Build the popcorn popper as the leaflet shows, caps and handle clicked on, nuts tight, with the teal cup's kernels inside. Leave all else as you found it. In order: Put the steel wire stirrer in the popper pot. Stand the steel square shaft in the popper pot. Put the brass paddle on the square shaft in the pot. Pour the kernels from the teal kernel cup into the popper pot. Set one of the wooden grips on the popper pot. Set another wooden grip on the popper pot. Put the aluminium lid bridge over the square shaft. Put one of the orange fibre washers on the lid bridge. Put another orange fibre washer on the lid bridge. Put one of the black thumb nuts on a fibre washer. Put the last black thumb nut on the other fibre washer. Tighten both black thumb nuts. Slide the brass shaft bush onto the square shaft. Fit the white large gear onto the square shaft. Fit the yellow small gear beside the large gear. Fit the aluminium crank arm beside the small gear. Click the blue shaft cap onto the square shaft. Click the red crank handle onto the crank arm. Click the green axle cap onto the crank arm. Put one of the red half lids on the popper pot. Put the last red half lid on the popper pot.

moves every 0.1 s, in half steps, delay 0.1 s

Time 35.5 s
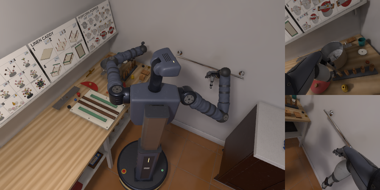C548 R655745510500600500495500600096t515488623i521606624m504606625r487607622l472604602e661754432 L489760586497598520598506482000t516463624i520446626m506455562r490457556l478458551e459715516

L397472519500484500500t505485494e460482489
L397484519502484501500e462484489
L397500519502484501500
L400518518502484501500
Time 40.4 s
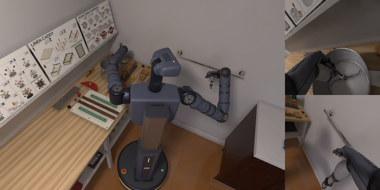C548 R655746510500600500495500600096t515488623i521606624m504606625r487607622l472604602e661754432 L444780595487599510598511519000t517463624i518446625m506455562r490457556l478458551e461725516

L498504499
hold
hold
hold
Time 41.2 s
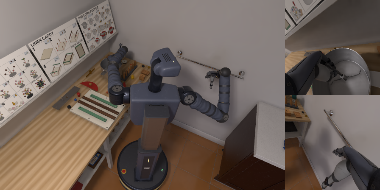C548 R655745510500600500495500600096t515488623i521606624m504606625r487607622l472604602e661754432 L444781594487599510598511519000t517463624i518446625m506455562r490457556l478458551e461725516

L502496501500514500500
L502502501500512500500
L502506501
L500508500
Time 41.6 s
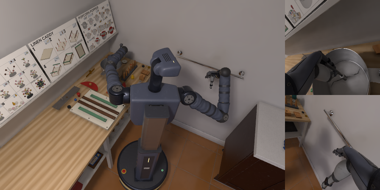C548 R655745510500600500495500600096t515488623i521606624m504606625r487607622l472604602e661754432 L444780595488599511599511510000t517463624i518446625m506455562r490457556l478458551e455724514

hold
hold
hold
L500508500
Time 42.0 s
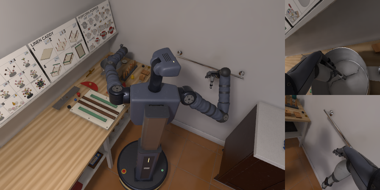C548 R655745510500600500495500600096t515488623i521606624m504606625r487607622l472604602e661754432 L444781595488599511599511510000t517463624i518446625m506455562r490457556l478458551e456725514

L500518500t504485495
L501524498
L498522499
L500518500
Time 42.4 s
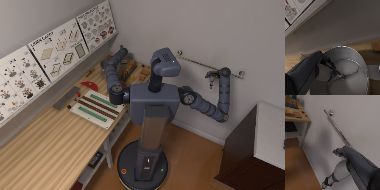C548 R655745510500600500495500600096t515488623i521606624m504606625r487607622l472604602e661754432 L444785595488599511599511510000t518464624i518446625m506455562r490457556l478458551e457727514

L500512500
hold
hold
hold
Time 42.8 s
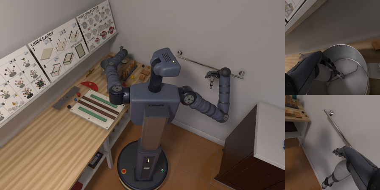C548 R655745510500600500495500600096t515488623i521606624m504606625r487607622l472604602e661754432 L444787595488599511599511510000t518463624i518446625m506455562r490457556l478458551e457728514

hold
Lt501492498i500508497
Lt500501500i500501500
Lt500502500i500499500
L500504500t500503500i500498500
Lt500503500i500496500
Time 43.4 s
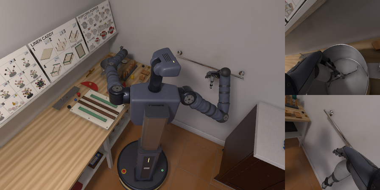C548 R655745510500600500495500600096t515488623i521606624m504606625r487607622l472604602e661754432 L444787595488599511599511510001t518466624i518444626m506455562r490457556l478458551e457728514

Lt499507500i499491500m500501503r500501502l500501501
Lt499505500m500501507r500501504l501503503
Lt498503500i498495500m500501508l500501504
Li498498500m500500506r500501506l500501503
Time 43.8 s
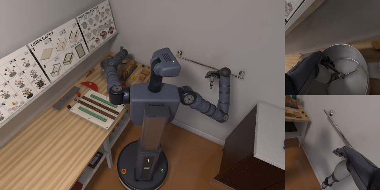C548 R655745510500600500495500600096t515488623i521606624m504606625r487607622l472604602e661754432 L444787595488599511599511510011t517472624i517436626m506457569r490458560l478460554e457728514

Lm500500505r500501505l500499504
Lm500500502r500501505l501501504
Lm500500502r500500502
Lr500500501l501501502
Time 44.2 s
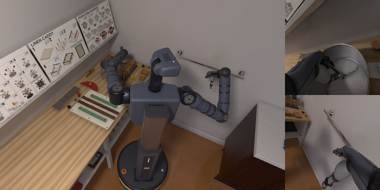C548 R655745510500600500495500600096t515488623i521606624m504606625r487607622l472604602e661754432 L444787595488599511599511510011t516472624i515435626m507457574r490460566l479461559e457728514

hold
Ll500500501
L500492500
L500478500
L498460499500502500500e482474498
L498446496e477464500
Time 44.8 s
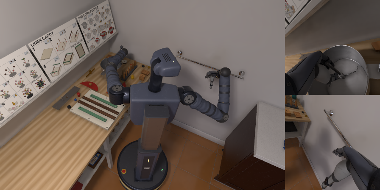C548 R655745510500600500495500600096t515488623i521606624m504606625r487607622l472604602e661754432 L444783595488599511599511509011t516472624i515435626m507457574r490460566l479461560e456725514

L497436493
L497432493500502500500
L490438482504506500500
L482452461508512502500
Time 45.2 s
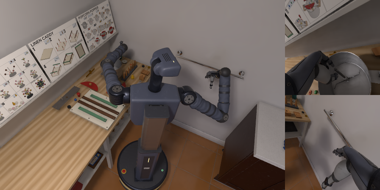C548 R655746510500600500495500600096t515488623i521606624m504606625r487607622l472604602e661754431 L443769593488598513599511507011t516472624i515435626m507457574r490460566l479461560e448718512

L472462438510518504500
L467466428511520502500
L467480428511520502500e402488430
L474498432509520501500e416494430
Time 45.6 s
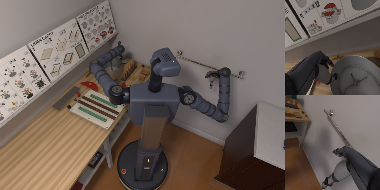C548 R655745510500600500495500600096t515488623i521606624m504606625r487607622l472604602e661754432 L437762579488597523599514494011t516472624i515435626m507457574r490460566l479461560e425715499

L478512444509518501500e432500435
L482520456507514500500
L487522471504508500500
L492520486501504498500
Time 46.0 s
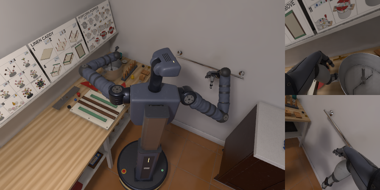C548 R655745510500600500495500600096t515488623i521606624m504606625r487607622l472604602e661754432 L433765570490595529598515485011t515472624i515435626m507457574r490460566l479461560e415715490

L497514493500502500500
hold
hold
hold
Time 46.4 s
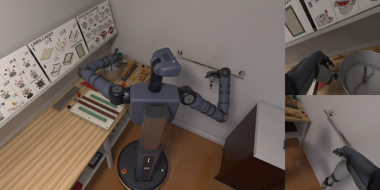C548 R655745510500600500495500600096t515488623i521606624m504606625r487607622l472604602e661754432 L433767569490595529598515484011t515472624i515435626m507457574r490460566l479461560e413716487

hold
Lt499504501i500494501m499500505
Lt499516502i500481502m499496522
Lt499530501i502470501m498473543
Lt500533498i505470498m497449543
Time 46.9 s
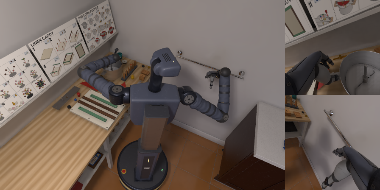C548 R655745510500600500495500600096t515488623i521606624m504606625r487607622l472604602e661754432 L433767569490595529598515484029t515482626i515421628m506456590r490460566l479461560e413716487

Lt501524496i506480496m500451526
Li506490498m503467506
Lm503482500
hold
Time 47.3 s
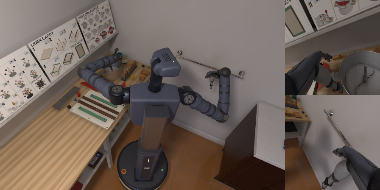C548 R655745510500600500495500600096t515488623i521606624m504606625r487607622l472604602e661754432 L433767569490595529598515484096t515512623i523395625m506398626r490460566l479461560e413716487

Lt500492502i501505501m500504500
L505496489t500483501i500515501m500511499
L511492474500502500500i500515501m500511500
L520488456503502499500t500489500i500511500m500512500
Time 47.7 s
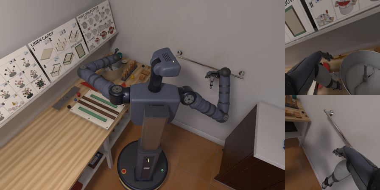C548 R655745510500600500495500600096t515488623i521606624m504606625r487607622l472604602e661754432 L434766566490595529597515483076t516497624i523408625m506405625r490460566l479461560e412716486

L528490440503504499500t499488500i500511500m500512500
L530494429503506499500t500486500i500512500m500512500
L528496428503506499500t500488500i500511500m500512500e478496467
L512498439503508499500t500491500i500510500m500512500e475494461
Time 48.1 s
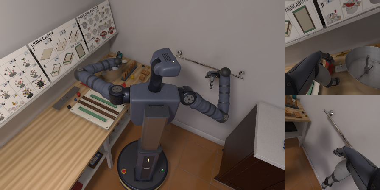C548 R655745510500600500495500600096t515488623i521606624m504606625r487607622l472604602e661754432 L439765554492594532597515480050t515484624i523421626m506418625r490460566l479461560e409716481

L492500455504510500500t500498500i500505500m500505500
L468506487504510500500t500498500i500504500m500505500
L448508520506510499500m500502500
L433512548506510499500t500493499i500504499m500504499r500500499l500500499
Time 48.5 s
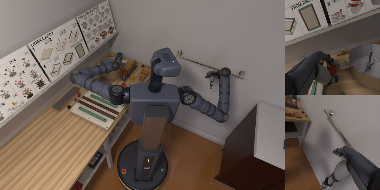C548 R655745510500600500495500600096t515488623i521606624m504606625r487607622l472604602e661754431 L434765549495593537595516474036t515479625i523429626m506428625r490460566l479461560e403716470

L426514563504510500500t500499500i500501500m500501500r500500501l501500500
L422516569504508500500t500499500i500499500r500500501
L420514573506508499500t500502500e500500500
L420518573506508499500t500501500e503500507
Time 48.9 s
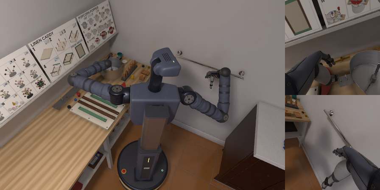C548 R655745510500600500495500600096t515488623i521606624m504606625r487607622l472604602e661754431 L418769564498592539593516468032t515477624i523429625m506429625r490460566l479461560e402717468

L423522572506508499500e507502516
L425530571504506500500
L426532570504506500500
L433542562504506500500
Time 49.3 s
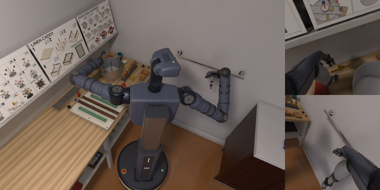C548 R655745510500600500495500600096t515488623i521606624m504606625r487607622l472604602e662754432 L402775579500591542592517463033t515477624i523429625m506429625r490460566l479461560e404719473

L438550555504506500500
L447552545504504500500
L457552535504504500500
L474550524
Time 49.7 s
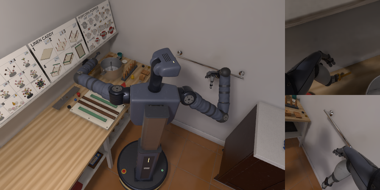C548 R655745510500600500495500600096t515488623i521606624m504606625r487607622l472604602e661754432 L390785589502590544590517460033t515477624i523429625m506429625r490460566l479461560e409724480

L486546515503502499500
L493534507
L496524502
L500512500
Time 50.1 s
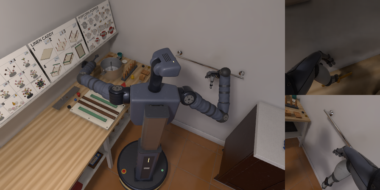C548 R655745510500600500495500600096t515488623i521606624m504606625r487607622l472604602e661754432 L388793591503589545590518459033t515477624i523429625m506430625r490460566l479461560e411728483

hold
hold
L500510500500498500500e505498503
L501524498e507504507
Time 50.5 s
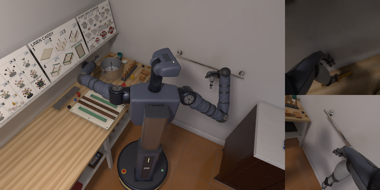C548 R655745510500600500495500600096t515488623i521606624m504606625r487607622l472604602e661754432 L388794591503589545590518460033t515477624i523429625m506430625r490460566l479461560e412728483

L503534499
L501540498
L501538498
L500532500
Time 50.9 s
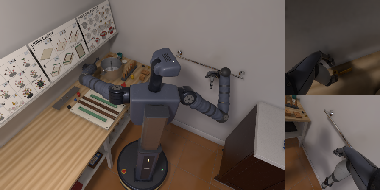C548 R655745510500600500495500600096t515488623i521606624m504606625r487607622l472604602e661754432 L389802591502589545590518460033t515477624i523429625m506429625r490460566l479461560e414732485

L500522500t500495499i500502499m500503499r500500499
L500514500t500498500i500502500m500501500r500501500
Lt500494499i500502500m500503499r500500499l500500499
L500502500t501488497i500505499m500505498r500500497l500500498
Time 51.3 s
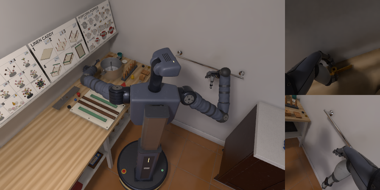C548 R655745510500600500495500600096t515488623i521606624m504606625r487607622l472604602e661754432 L389806591502589545590518460029t515475624i523431625m506431625r490460566l479461560e415734486

Lt500501500i501500500m500499500r500499500l500500501
Lt500506501i500503500m500503501r500500501l500500501
Li500502501
Li500503501
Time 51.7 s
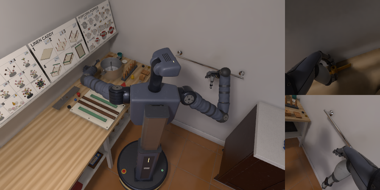C548 R655745510500600500495500600096t515488623i521606624m504606625r487607622l472604602e661754432 L389806591502589545590518460026t515475624i524434625m506435625r490460566l479461560e415734486

Li500504500m500505500
Li500506500
Li500506500m500505500
Li500506500m500499500
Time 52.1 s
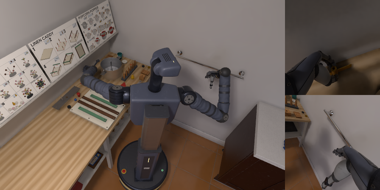C548 R655745510500600500495500600096t515488623i521606624m504606625r487607622l472604602e661754432 L389806591502589545590518460022t515476624i524439626m506440625r490460566l479461560e415734486

Li500507499
Lt500494499i499503498m500503499
Lt501483496i498507497m500509497r500500498l500500498
Lt502479495i498508497m499511496r500500497l501500497
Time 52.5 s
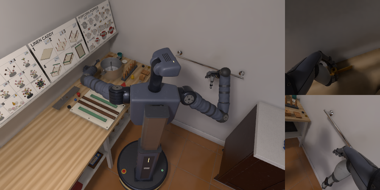C548 R655745510500600500495500600096t515488623i521606624m504606625r487607622l472604602e661754432 L389806591502589545590518460016t515474624i524443625m506442624r490460565l479461559e415734486

Lt502485496i498508497m499506497r500500497
Lt502484495i498509496m499507496r500500497l501499497
Lr500500497
Lt502482495i498511496m500509497r500500497l500500498
